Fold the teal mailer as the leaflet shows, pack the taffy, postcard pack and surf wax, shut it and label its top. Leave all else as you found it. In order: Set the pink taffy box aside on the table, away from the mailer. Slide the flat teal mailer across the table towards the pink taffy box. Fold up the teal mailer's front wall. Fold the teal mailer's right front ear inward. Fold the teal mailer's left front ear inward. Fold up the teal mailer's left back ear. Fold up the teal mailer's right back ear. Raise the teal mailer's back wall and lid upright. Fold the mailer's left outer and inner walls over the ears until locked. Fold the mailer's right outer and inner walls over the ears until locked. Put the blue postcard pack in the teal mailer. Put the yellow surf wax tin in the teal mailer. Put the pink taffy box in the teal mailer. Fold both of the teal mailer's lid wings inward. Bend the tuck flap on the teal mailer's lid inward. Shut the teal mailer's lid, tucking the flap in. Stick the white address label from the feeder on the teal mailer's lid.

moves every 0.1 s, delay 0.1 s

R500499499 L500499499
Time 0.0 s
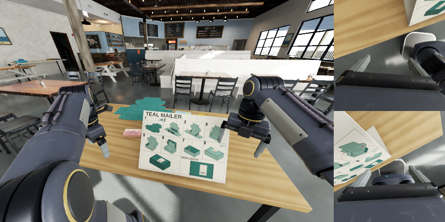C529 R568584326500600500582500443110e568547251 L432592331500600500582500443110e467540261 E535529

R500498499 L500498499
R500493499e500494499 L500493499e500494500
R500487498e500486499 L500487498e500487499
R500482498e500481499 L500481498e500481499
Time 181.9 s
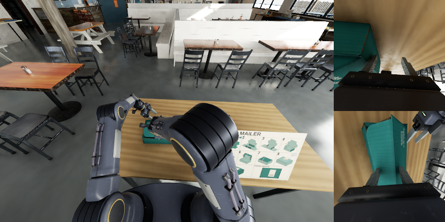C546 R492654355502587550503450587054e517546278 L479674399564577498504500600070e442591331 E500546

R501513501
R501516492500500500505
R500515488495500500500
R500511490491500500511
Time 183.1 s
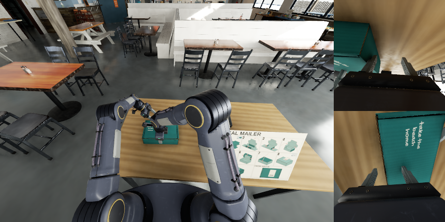C546 R492668348501599512504488599070e528553301 L479674398564577498504500600070e441591330 E500546

hold
R501486496 L496496506
R503472491499500500500 L492492512
R513468481 L488485510
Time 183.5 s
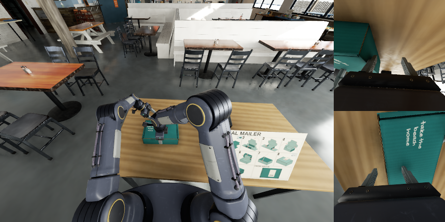C546 R493663347500599511503489599070e532550298 L477672401564577498504500600070e441593331 E500546

R524470470498500500500e526476472 L485478506
R530471464 L484473504
R532472463497500500500 L483473502499498499500
R532474462497500500500 L481477495493489495500
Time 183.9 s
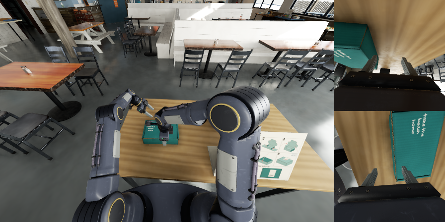C546 R502651335500600509503491600070e545540285 L471663403564577498503500600070e438592330 E500546

R532476463497500500500 L480480489487479491500
R532477462 L479481485484475489500
R532479462498500499500 L479481485484475489500
R534483460497500499500 L478481485484474489500
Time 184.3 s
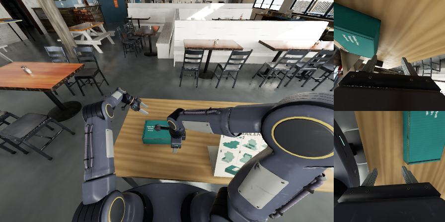C546 R516641319500600505503495600070e563535269 L461655399574567505474521594070e428582324 E500546

R535488459497500500500 L479482485484474489460
R536493459497500500500 L478483485484475489500e486477481
R533498462 L478483485484475489500
R521500476498500499500 L477483485484474489500
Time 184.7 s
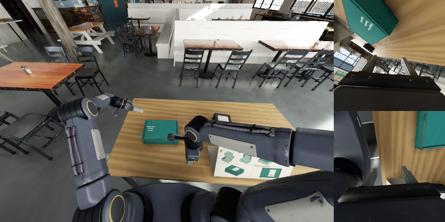C546 R531637302500600502503498600070e582538252 L451648393579557521447548570065e421571315 E500546

R507500491 L477484484484475489500
L476486485484475489500
L477487485484475489500
L477487484484475489500
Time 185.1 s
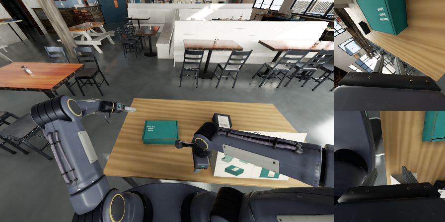C546 R535637298500600500503500600070e583538251 L441641386577551539437572530030e417561304 E500546

L476489483484475489500
L475493483485475490500
L474496483484475490500
L474498483484475489500
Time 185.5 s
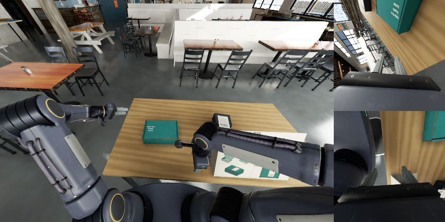C546 R535637298501600500503500600070e583538251 L428637378565550557450585482030e416554294 E500546

L476499484485477490500
L486499490491486494500
L496499496
hold
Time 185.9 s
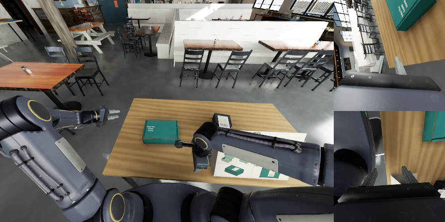C546 R535637298501600500503500600070e583538252 L422637374556553564465585460030e416551289 E500546

hold
hold
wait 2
R502500498
hold
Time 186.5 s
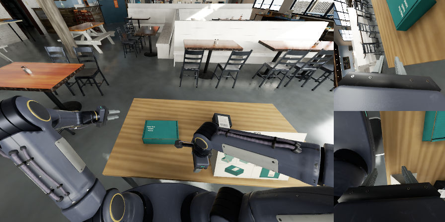C546 R535637298501600500503500600070e583538251 L422637374557553563465585461030e416551289 E500546

R501500499
hold
hold
B500497499
B498488496
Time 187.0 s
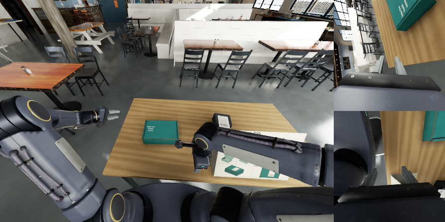C546 R535637298501600500503500600070e584538251 L422637374557553563465585461030e417551289 E500546

B495476492
B493463488
B491454485
B489446483
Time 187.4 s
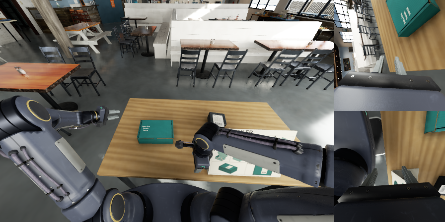C546 R536637298501600500503500600070e584538251 L422637374557553563465585461030e417550289 E500546

B488441481
B488439480
B488441480
B489445481
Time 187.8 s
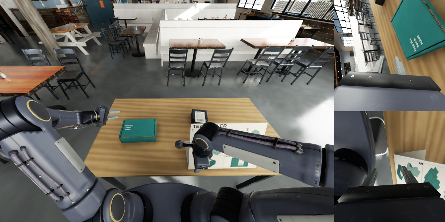C546 R535637298500600500503500600070e586538250 L422637374557553563465585461030e420550289 E500546

B490451483
B492460487
B494471491
B497483494
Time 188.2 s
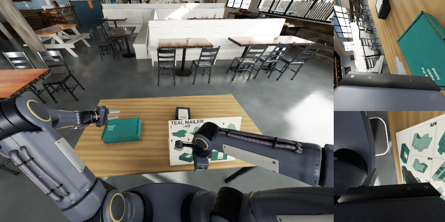C546 R535637298500600500503500600070e584538251 L421637374556553563465585461030e417551289 E500546

B499492496
B501489494
B502477487
B503462478
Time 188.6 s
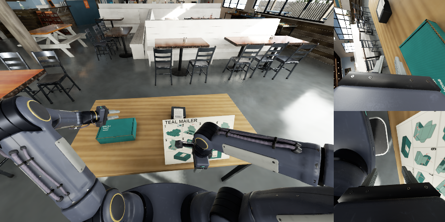C546 R536637298501600500503500600070e585538251 L422638374557552563465585461030e418551289 E500546

B504452472
B504445469
B504442467
B503442466
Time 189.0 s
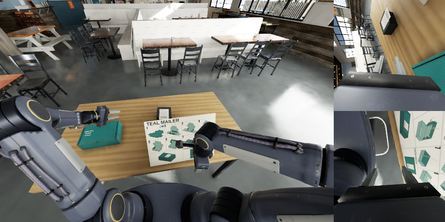C546 R536637298501600500503500600070e587538250 L422637374557553563465585461030e421550290 E500546

B503446468
B503453472
B503465479
B502476486
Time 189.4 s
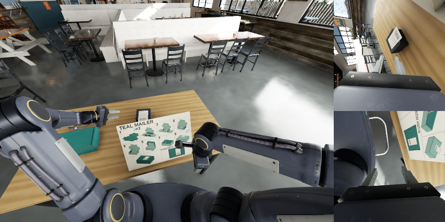C546 R535637298500600500503500600070e584538251 L421637374556553563465585461030e418550289 E500546

R498499499 B501490494
hold
hold
hold
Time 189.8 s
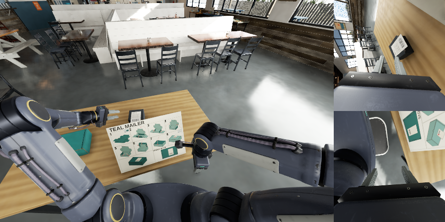C546 R535637298501600500503500600070e584538251 L422637374557553563465585461030e417551289 E500546

hold
L514511499
L524525499
L520537499
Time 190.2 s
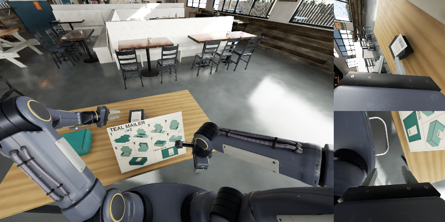C546 R535637298501600500503500600070e583538251 L427643374557553563465585461030e416552291 E500546

L511541498
L504527498
hold
L501499499
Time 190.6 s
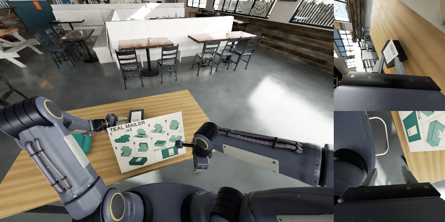C546 R535637298501600500503500600070e584538251 L430655373557553563465585461030e414558297 E500546

hold
hold
hold
L502508500506500495500
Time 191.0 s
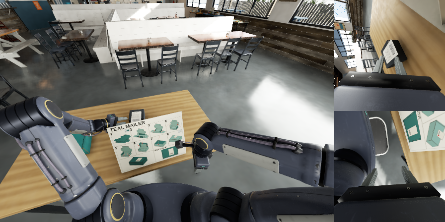C546 R535637298501600500503500600070e584538251 L430654374557553563465585461030e414558298 E500546

L503516501512500489500
L502519501514499487500
L502517501515499487500
L502517501516499487500
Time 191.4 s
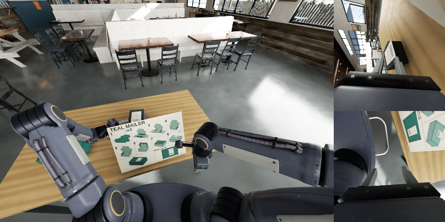C546 R535637298500600500503500600070e584538251 L431663375564525573484597482030e404573304 E500546

L502517501514499487500
L505513504509500492500
L508506507
L511501509
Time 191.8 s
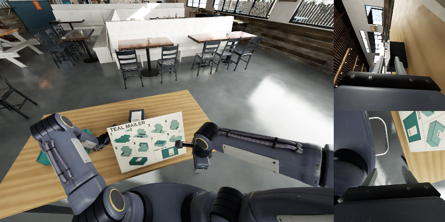C546 R535637298501600500503500600070e584538251 L433668377566510575493599493030e398587309 E500546

L512500510
L510499510
L508499508500500500470
L505499505
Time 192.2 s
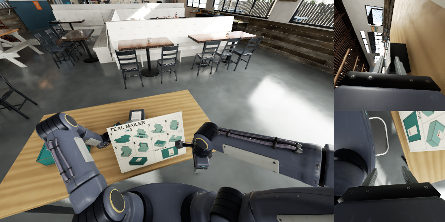C546 R535637298501600500503500600070e584538251 L437668381566510575493599493030e400588311 E500546

L503499502
hold
hold
hold
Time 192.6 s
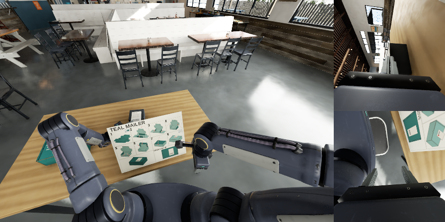C546 R535637298501600500503500600070e584538251 L438668382566510575493599493000e401588311 E500546

hold
hold
L500489495
L501477492
L501471491e505473489
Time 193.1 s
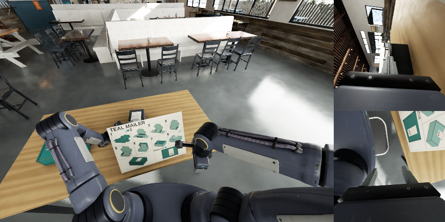C546 R535637298501600500503500600070e584538251 L438663380566510575493599492000e401584309 E500546

L501472494e507475490
L501472495
L502472495
L501471496
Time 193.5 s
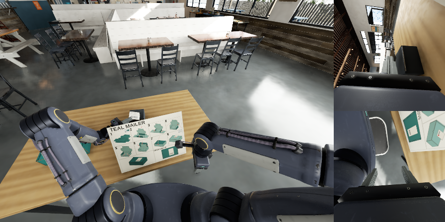C546 R535637298501600500503500600070e584538251 L438651378566511575493599492000e403573304 E500546

L501472497
L501472497
L501474498
L501483499
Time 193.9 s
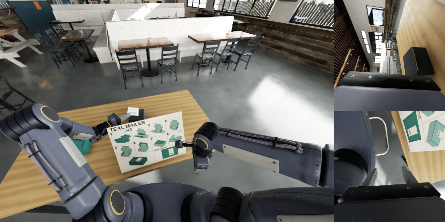C546 R535637298501600500503500600070e584538251 L438639378566511575493599492000e406564298 E500546

hold
L500499499
hold
L499496499
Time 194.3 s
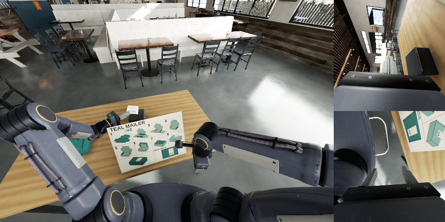C546 R535637298501600500503500600070e584538251 L438638378566510575493599492000e406563297 E500546

L496479499
L491461499
L487454498
L483457499
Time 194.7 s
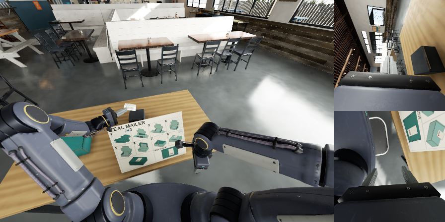C546 R535637298501600500503500600070e584538251 L433622377566511575493599492000e409555289 E500546

L472473500
L463487500
L474496499
L492499498
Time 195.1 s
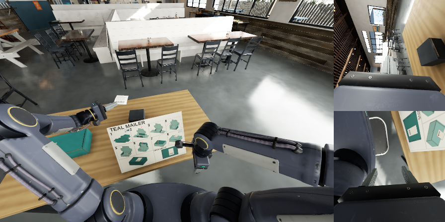C546 R535637298501600500503500600070e584538251 L422617378566511575493599492000e408554285 E500546

hold
hold
B500501501
B499507507
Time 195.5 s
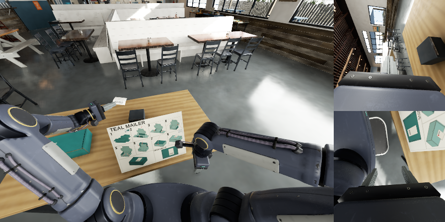C546 R535637298501600500503500600070e583538251 L422617377566510575493599492000e408554286 E500546

B497520518
B495533531
B494544542
B492552550
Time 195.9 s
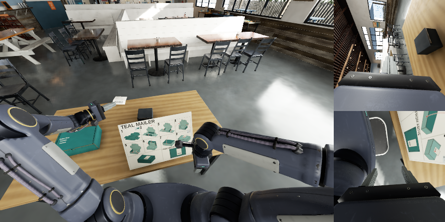C546 R535637298500600500503500600070e586538250 L421617377566510575493599492000e411554287 E500546

B491558555
B490557556
B490556555
B492549548
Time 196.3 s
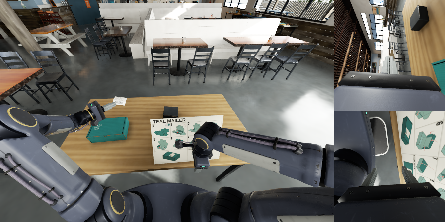C546 R535637298501600500503500600070e587538250 L422617377566510575493599493000e412554288 E500546

B494541539
B496528526
B498513513
hold
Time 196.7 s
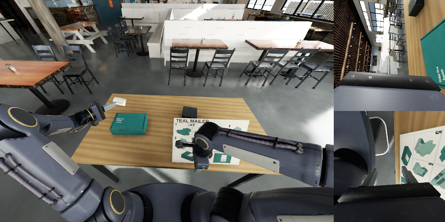C546 R536637298501600500503500600070e585538251 L423617378566510575493599493000e410554286 E500546

hold
hold
hold
hold
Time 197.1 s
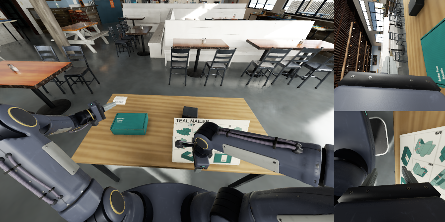C546 R535637298501600500503500600070e584538251 L422617377566510575493599492000e408554286 E500546

hold
R486500516503503503500 L509520494500503501500
R470500533505507505460 L516541489499506501500
R464499540506508505500 L516552490499506500500
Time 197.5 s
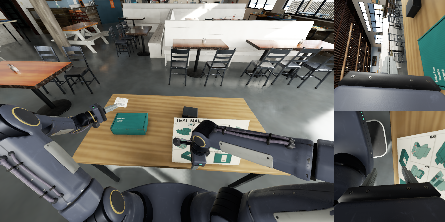C546 R529637305497600504508497600070e578536257 L425626375569511572492599492000e406558290 E500546

R464499539507508506500 L513552492499506501500
R464499539507508507500 L509553493499507502500
R466499538507507506500 L506548495499507501500
R465499538507507506500 L503531497
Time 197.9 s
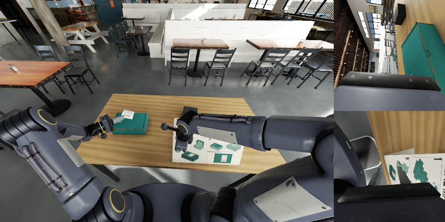C546 R513637322490599514521489597031e565535268 L429649373575513564490599492000e400573300 E500546

R465499538507508507500
R465499538507508507500
R465499539507508506500
R465498539506508507500
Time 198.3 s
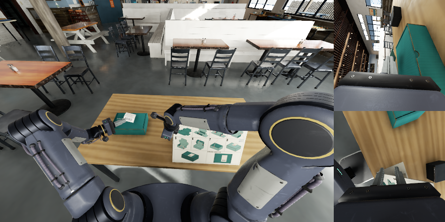C546 R495637341483595526535482592030e552537278 L429652372576513564490599491000e400574301 E500546

R466498538505507508500
R466499539504507509500
R466499539502507509500
R466499538502507509500
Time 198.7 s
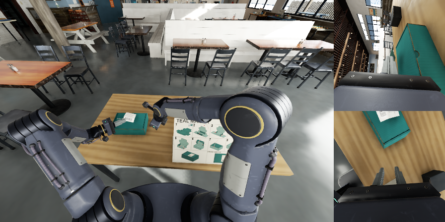C546 R481637357475592531546483587030e541542289 L429652372576514564490599491000e400574301 E500546

R467499538502507510500
R466498538502507510500
R466499538502507510500
R466500538502506510500
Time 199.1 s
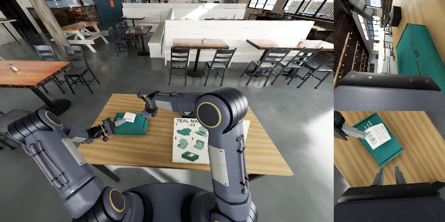C546 R465637373466587536557488581030e532551300 L429652372576514564490599491000e400574301 E500546

R467502538502507509500
R466504539502507510500
R465506538502507510500
R467509538502507510500
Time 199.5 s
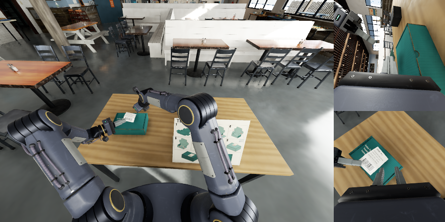C546 R448640393458580542567496574030e522564310 L429652372576514564490599491000e400574301 E500546

R469511535502506509500
R483507520501504506500
R495500505
hold
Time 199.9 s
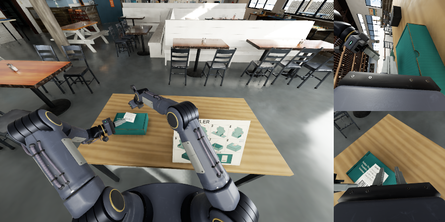C546 R441643400454577545571501571030e516576315 L430652372576514564490599491000e400574301 E500546

R501498499501500500500
hold
R500501499 L501501499
R496508497 L501506500
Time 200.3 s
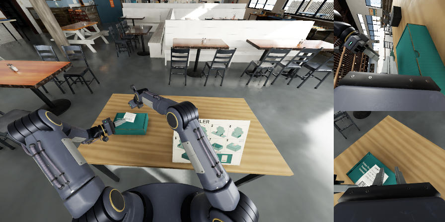C546 R441643400454577545571500571030e516576315 L430652372576514564490599491000e400574301 E500546

R491516496 L501513500
R489520495 L501516500
R490520495 L501516501
R492521494 L501515501
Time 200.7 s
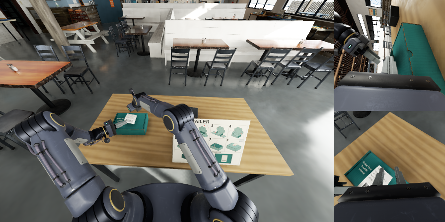C546 R436651398455577545571500571030e512580315 L430659373576513564490599491000e398580304 E500546

R494521494 L502515500
R497522492 L502512499
R499521492 L501508499500500501500
R501518494 L501504499
